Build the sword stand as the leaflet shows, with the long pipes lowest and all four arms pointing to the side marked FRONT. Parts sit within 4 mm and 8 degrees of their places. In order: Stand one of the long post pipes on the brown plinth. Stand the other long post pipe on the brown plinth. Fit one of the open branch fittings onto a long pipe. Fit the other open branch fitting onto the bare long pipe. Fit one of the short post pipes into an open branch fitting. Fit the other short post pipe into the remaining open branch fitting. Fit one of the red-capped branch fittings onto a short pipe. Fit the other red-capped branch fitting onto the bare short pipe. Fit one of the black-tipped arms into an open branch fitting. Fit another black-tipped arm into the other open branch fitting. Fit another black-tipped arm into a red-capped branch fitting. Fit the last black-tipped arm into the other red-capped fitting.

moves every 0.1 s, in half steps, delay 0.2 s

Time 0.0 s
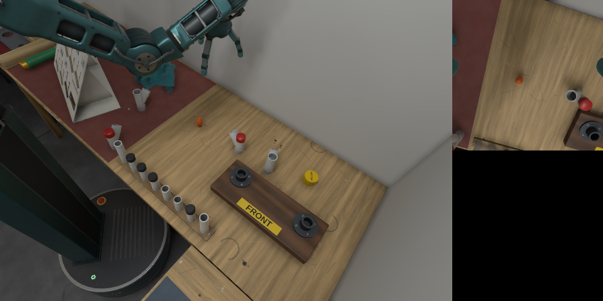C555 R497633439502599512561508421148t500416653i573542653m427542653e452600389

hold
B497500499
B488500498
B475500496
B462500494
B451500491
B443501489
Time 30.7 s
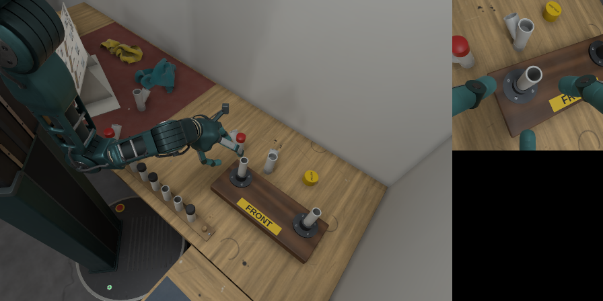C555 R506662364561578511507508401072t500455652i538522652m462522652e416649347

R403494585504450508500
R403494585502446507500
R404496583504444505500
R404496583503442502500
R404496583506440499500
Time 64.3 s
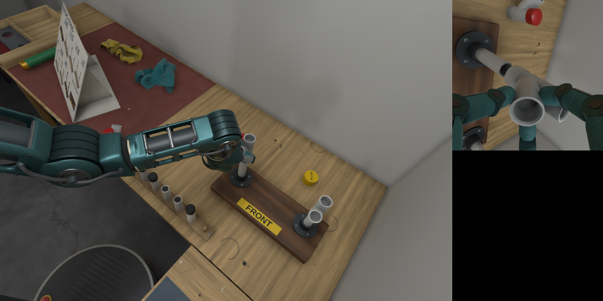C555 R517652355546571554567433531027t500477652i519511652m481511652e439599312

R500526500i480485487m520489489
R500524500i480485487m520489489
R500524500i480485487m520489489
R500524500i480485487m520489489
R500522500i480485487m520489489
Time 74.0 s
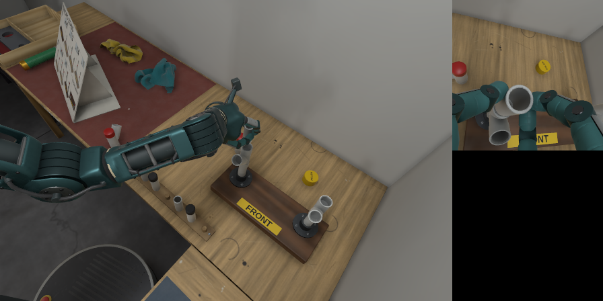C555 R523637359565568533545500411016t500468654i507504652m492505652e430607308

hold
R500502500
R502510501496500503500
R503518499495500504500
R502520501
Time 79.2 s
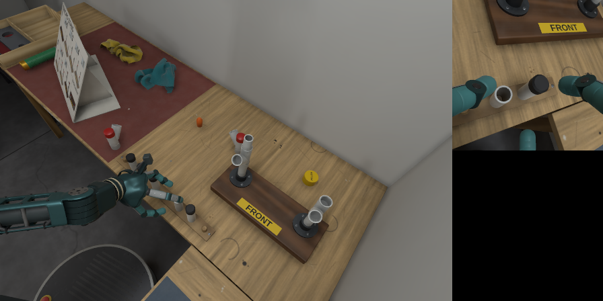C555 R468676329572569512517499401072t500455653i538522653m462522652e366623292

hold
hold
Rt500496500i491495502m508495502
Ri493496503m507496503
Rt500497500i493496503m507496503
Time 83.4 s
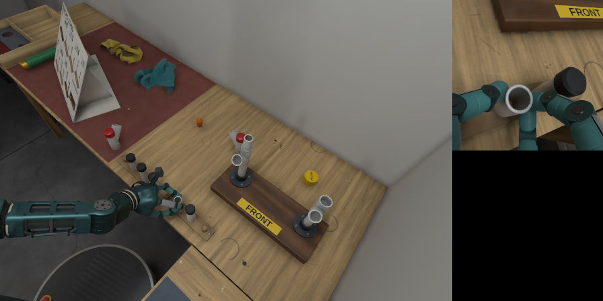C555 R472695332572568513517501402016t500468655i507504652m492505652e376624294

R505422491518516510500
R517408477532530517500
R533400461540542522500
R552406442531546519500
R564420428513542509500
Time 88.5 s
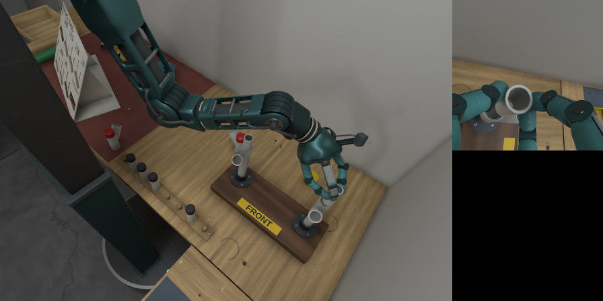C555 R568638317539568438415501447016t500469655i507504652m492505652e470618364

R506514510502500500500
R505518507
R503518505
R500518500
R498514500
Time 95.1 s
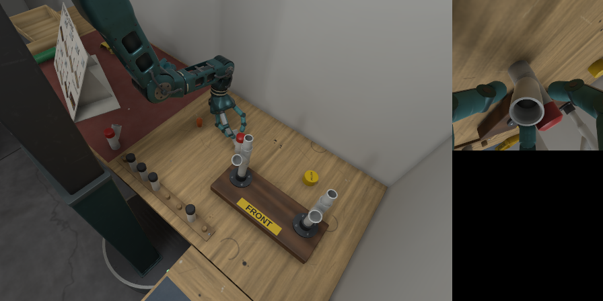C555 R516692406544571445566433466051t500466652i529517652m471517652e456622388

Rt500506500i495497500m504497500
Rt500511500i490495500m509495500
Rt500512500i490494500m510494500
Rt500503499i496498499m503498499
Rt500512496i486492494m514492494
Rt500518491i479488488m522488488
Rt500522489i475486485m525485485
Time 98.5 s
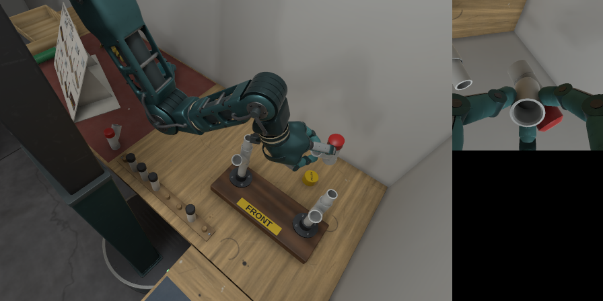C555 R560622335580554527537421548027t500478652i518511651m480511651e472617357

R524488407489442524500m522485487
R515512432495458523500m522485487
R506532462499478516500m522485487
R502536490m522485487
R500520500m522485487
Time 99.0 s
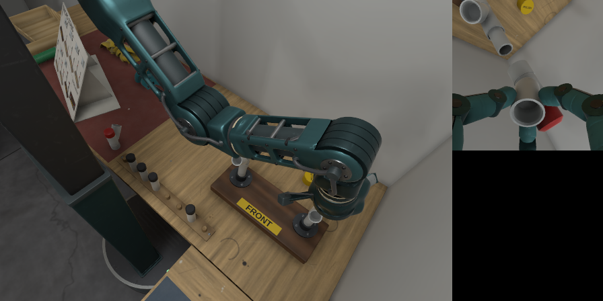C555 R566620313548570554519432571027t500478652i518511651m480511651e492594334

R500506502498500500500m522485487
Ri479487488m522485487
R500500500i479487488m522485487
R500506500i479487488m522485487
R500518502502502498500i479487488m522485487
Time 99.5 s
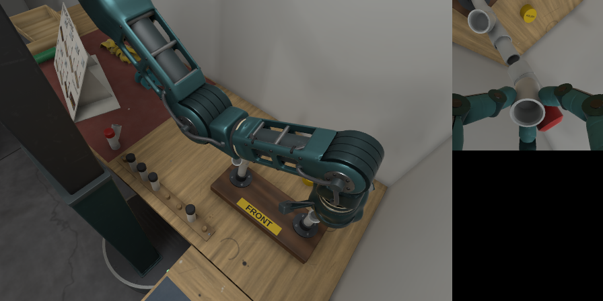C555 R566623313546571554519433572027t500478652i519511651m480511651e493592333

R499526504i479487488m522485487
R500526502i479487488m522485487
R500526500i479487488m522485487
R500526500i479487488m522485487
R500526500i479487488m522485487
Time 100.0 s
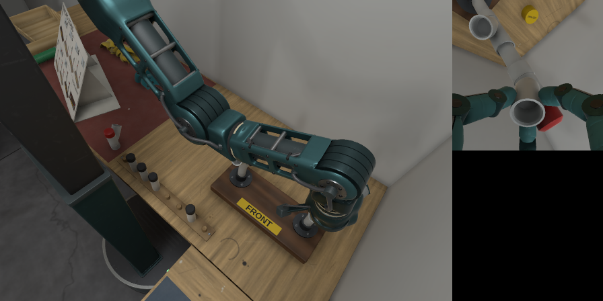C555 R566628313547570554519432571027t500478652i518511651m480511651e492594333

R500524500i479487488m522484487
R498520500i479487488m522484487
Ri479487488m522484487
Ri479487488m522484487
R500504502i479487488m522484487
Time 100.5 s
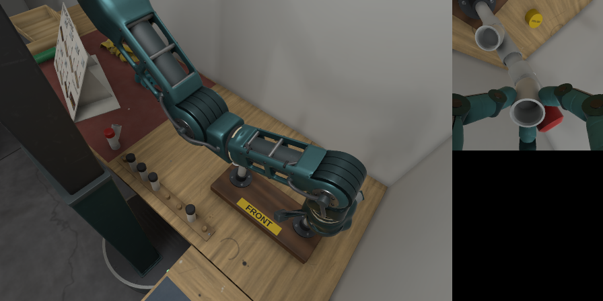C555 R566634313547570554519432571027t500478651i519511651m480511651e491595334

Ri479487488m522484487
Rt500510496i489493495m512492495
Rt500499500i499500500m501500500
Ri501500500m499500500
Rt500499500i501501500m499501500
Rt500498500i501501500m499501500
Rt500497500i502501500m499501500
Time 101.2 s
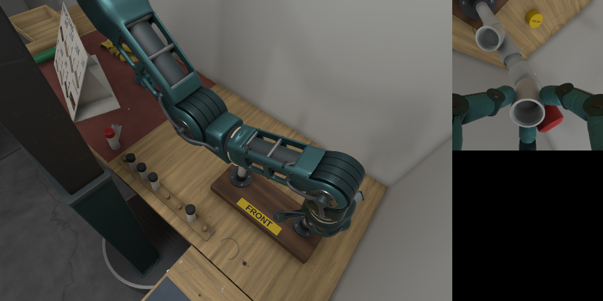C555 R566634313547570554519432571031t500477652i520512652m478513652e491595334

Rt500491500i508505500m493504500
Rm492504500
Rt500494500m495503500
Ri503502501
R495490493t500498501
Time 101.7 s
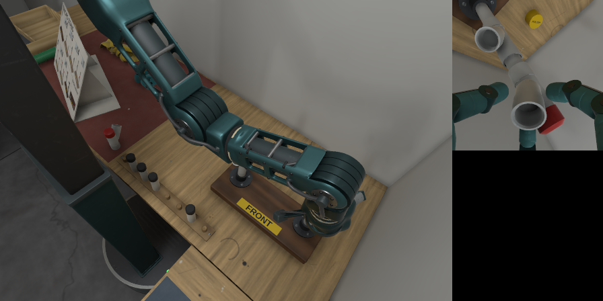C555 R566635313547570554519432571048t500468652i527516652m472516652e491595334

R485476482
R466462478496494499500t500499500
R440454483486482497500
R417462506474468496500
R403480540460454495500
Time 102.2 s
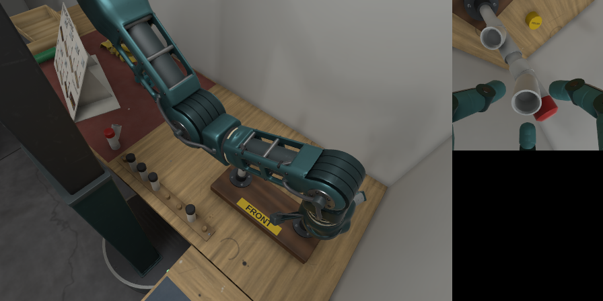C555 R561629310545571554517434573051t500466652i529517653m471517652e490595333

R397500570453444498500
R399516588452440502500
R405526596458440505500
R409532599461442508500
R411534599467444511500
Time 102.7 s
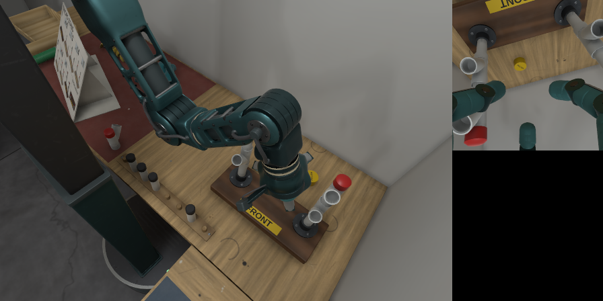C555 R536628323526588540480464591051t500465652i529517653m471517652e478610345

R412536602470444516500
R414536602473444519500
R414536602477442520500
R415536600483440521500
R415536600487438524500
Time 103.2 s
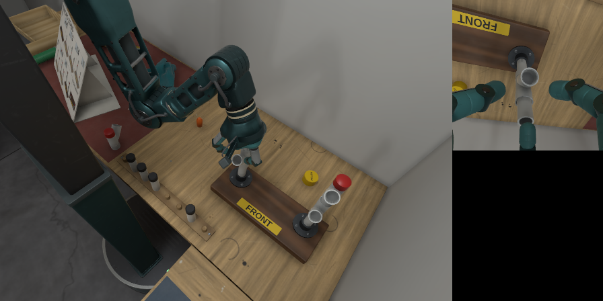C555 R515636345502598521443484580051t500465652i529517653m471517652e459622366

R413536598489434524500
R411536597493428523500
R411536597497422524500
R411534597501418525500
R412534593503416525500
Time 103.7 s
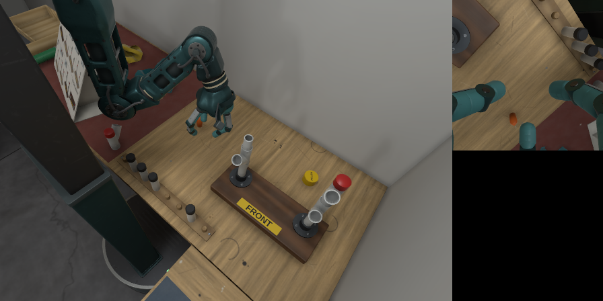C555 R489646373474597499409476533051t500465652i529517653m471517652e436624374

R413532589504418528500
R411532587506418528500
R408530584508418528500
R402530583508420530500
R398530582505422532500
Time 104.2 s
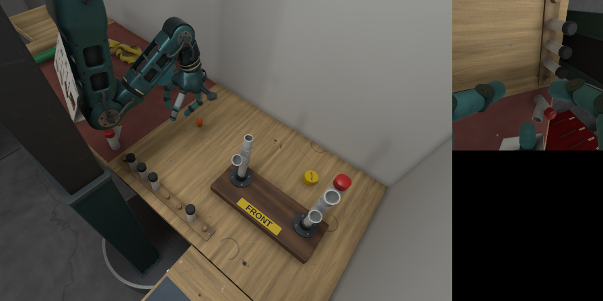C555 R466654395463589474418456464051t500465652i529517653m471517652e428623364

R392530581503424533500
R387532578499430531500
R382536570496436528500
R378542561492444525500
R379550547491454523500
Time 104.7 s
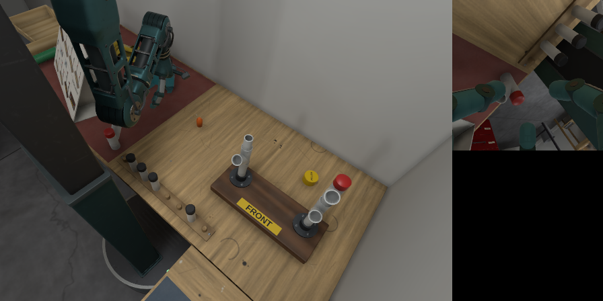C555 R439661413468580449472441425051t500465652i529517653m471517652e438624366

R386562524490464516500
R408564500494476511500
R443554481496488507500
R472536479
R490518488
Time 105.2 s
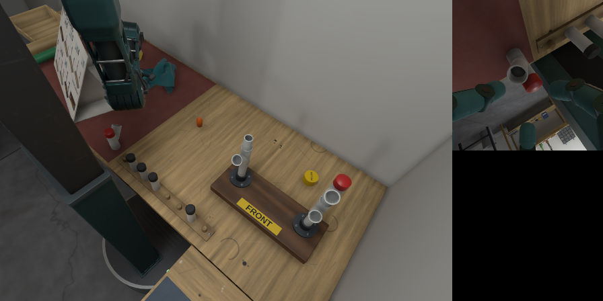C555 R412675419479571433508433426051t500465652i529517653m471517652e439624379

hold
hold
hold
hold
R497516493
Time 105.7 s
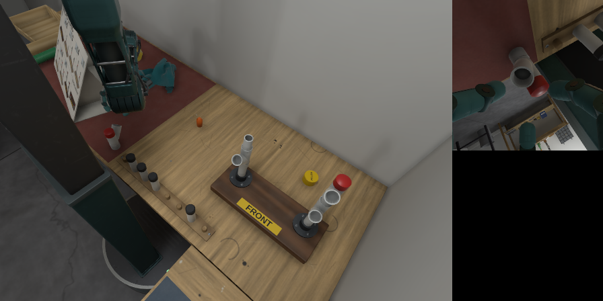C555 R410679416478571433509433426051t500465652i529517653m471517652e440624378

R497532487
R494540480
R493538478
R491534474
R491530474
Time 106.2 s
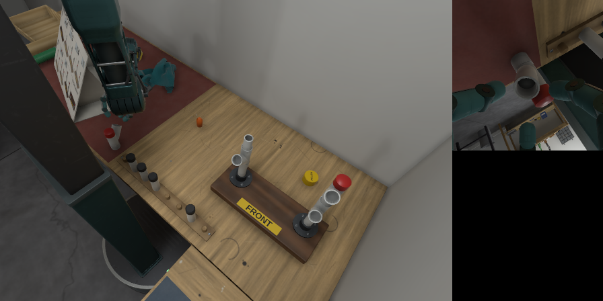C555 R409685413478571433509433426051t500465652i529517653m471517652e440624376

R491526474
R493522478
R497514487
hold
hold
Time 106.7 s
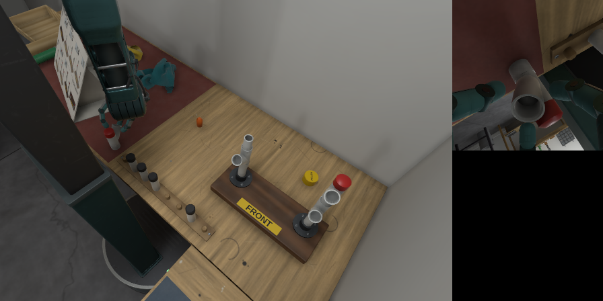C555 R407692407478571433509433426051t500465652i529517653m471517652e441624372

hold
Rt500505500i495497500m504498500
Rt500511500i490494500m509495500
Rt500511501i489494500m509495501
Rt500502500i496498499m503499500
Rt500511496i486492493m514492494
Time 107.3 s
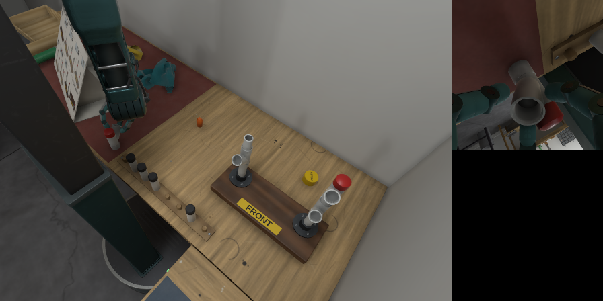C555 R407692407478571433508433426038t500473652i523513653m476514652e441624372

Rt500518491i477487487m522487487
Rt500521490i475485485m525485485
Rt500521490i475486485m526485485
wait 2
R500478500m525485485
R502456500500502498500
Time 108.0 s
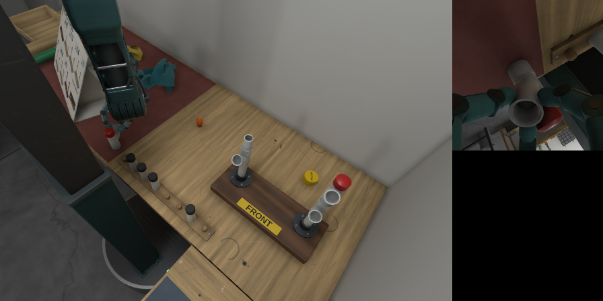C555 R407692407478571433508433426027t500477652i517510651m480511651e441624372

R520432502501508494500t500520490i477487486m524486485
R542416503505514489500
R571412505507528479500
R593418506509540469500
R609428506510552463500
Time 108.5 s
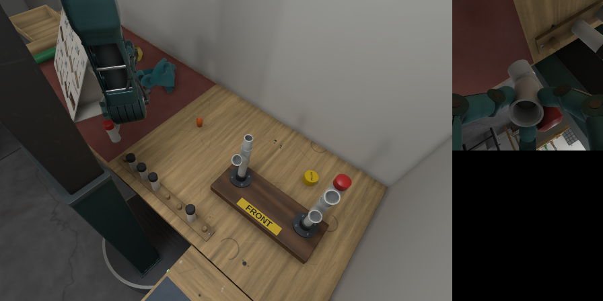C555 R411680408477573436502434424027t500477651i518510651m480511651e442624368

R617436507511558459500
R622446506511566459500
R623450507511570459500
R622454506512574462500
R621456508512576462500
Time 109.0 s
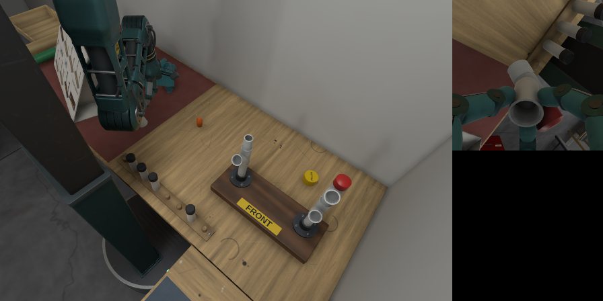C555 R438662410476586456449450430027t500477651i518510651m480511651e440623361

R622458506514576464500
R622458506516576467500
R624456505517576469500
R626456505519576471500
R626456505522574474500
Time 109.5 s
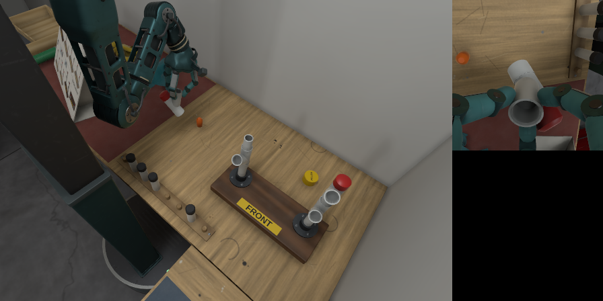C555 R466652412481596480407476472027t500477651i518510651m480511651e437624367

R626456505524572476500
R626456505525568479500
R628456505527564479500
R628456504529560482500
R624456505530556484500
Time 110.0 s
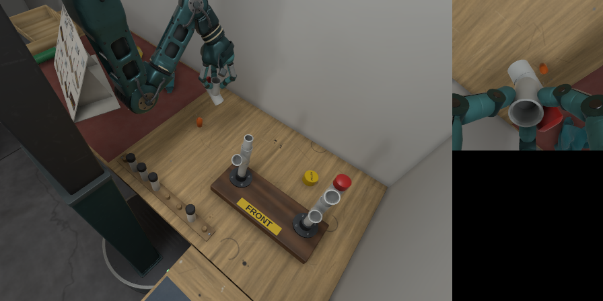C555 R501640414500600509408496539027t500477651i518510651m480511651e448624381

R618458503532550486500
R610460504529546488500
R585468502522536493500
R559476501515524495500
R529488500509512496500
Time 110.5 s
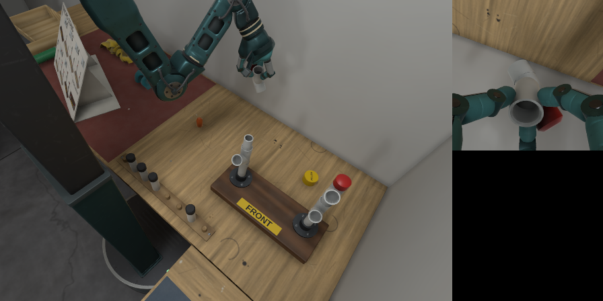C555 R533629416521593530436490576027t500477651i518510651m480511651e467619389

hold
R500498500
hold
R500500500 B499500501
B495500501
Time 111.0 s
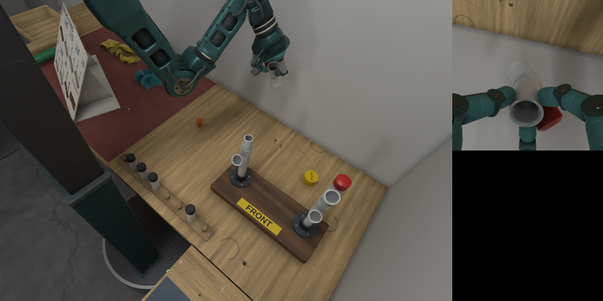C555 R541626416527590534444486582027t500477651i518510651m480511651e472617390

B487500502
B477500504
B466500506
B457500508
Rt500520491m524485485 B449499510
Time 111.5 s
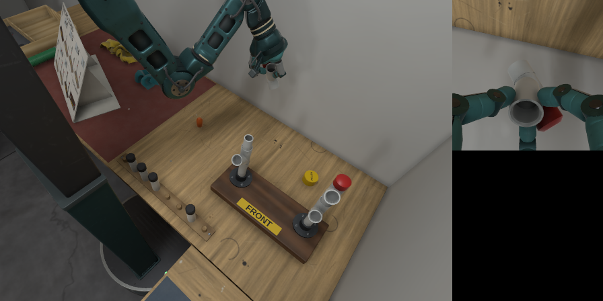C555 R538626414527590534444486582027t500477651i518510651m480511651e469617386

B443499511
B437499510
B432499509
B429499511
Rt500519491i478487488m524485486 B427499512
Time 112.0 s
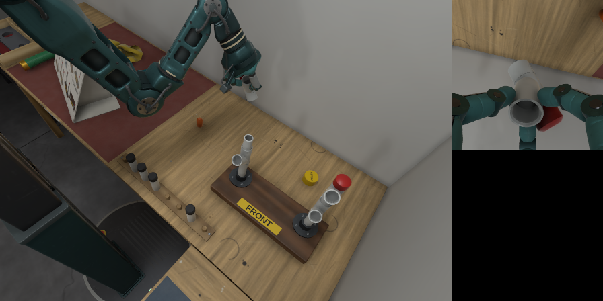C555 R518626397526590535441486580027t500477652i518510651m480511651e450617368

B427499511
Rm523485486 B428499511
B431499510
Rt500518492i478488488m522486487 B435499510
B441499509
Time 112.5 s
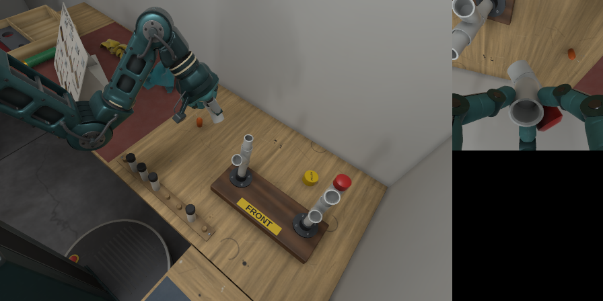C555 R492626372525590536438486577027t500477652i518510651m480511651e426617341

B448500508
Ri479488488m521486487 B455500507
Rt500517492i480489488m521486488 B464500506
Rm521487488 B473500506
Rm521487488 B483500503
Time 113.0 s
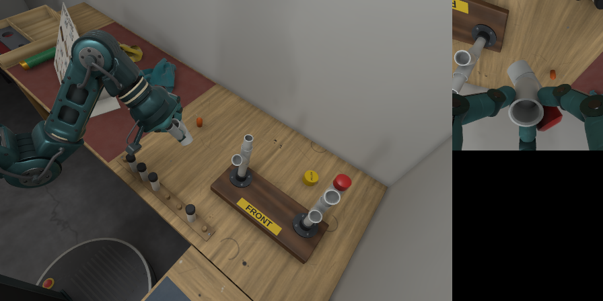C555 R472625352524590537436486575027t500477652i518510652m480511651e407617319

hold
Rm521486488
Rm521486488
Rm521486488
Rm521486488
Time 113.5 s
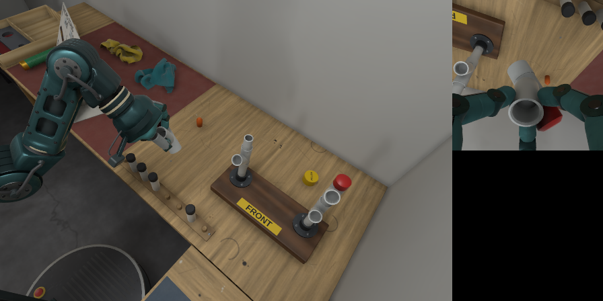C555 R466625347523590537435486575027t500477652i518510651m480511651e402617313

Rm521486488
Rm521486488
Rm521486488
Rm521486488
Rm521486488
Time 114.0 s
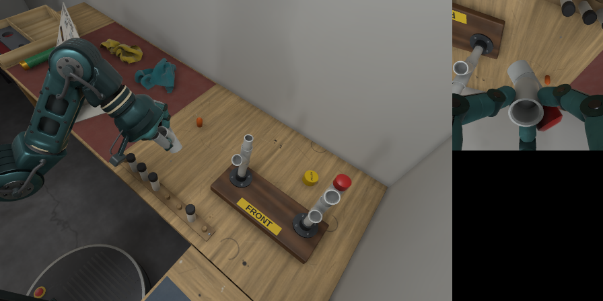C555 R467626347523590537435486575027t500477652i518510651m480511652e402617313

Rm521486488
R509498499504504499500m521486488
R528494504508512501500m521486488
R557490507516524502500m521486488
R583486512526536505500m521486488
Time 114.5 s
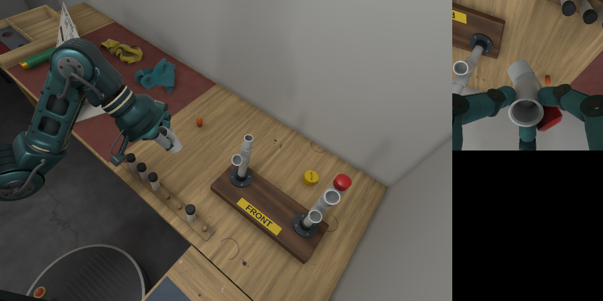C555 R468626347523590538435485575027t500477652i518510651m480511652e402617313

R601482514533546507500m521486488
R611478516538552511500m521486488
R614478514540556514500m521486488
R612478514540558518500m521486488
R604486513539558522500m521486488
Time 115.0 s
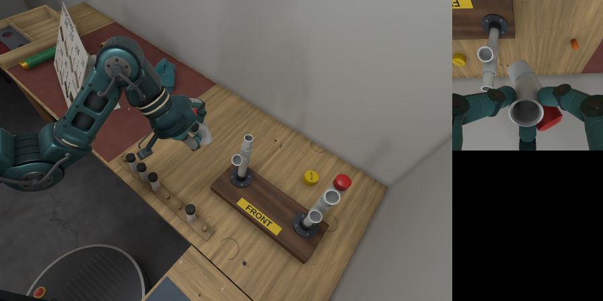C555 R486622350532582547459467585027t500477652i518510651m480511652e417609315

R591496513536558523500m521486488
R566512510529546521500m520486488
R539526505517528512500m520486488
R514528503507512505500m520486488
R502516501i480489488m521486488
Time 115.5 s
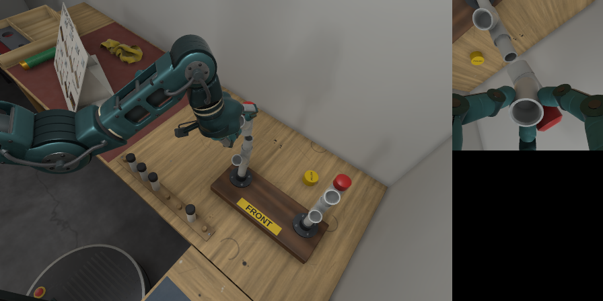C555 R514620354544572554514435575027t500477652i518510651m480511652e434594316

Ri480489488m521486488
Ri480489488m521486488
Ri480489488m520486488
R499506502i480489488m520486488
R499516504503500499500i480489488m520486488
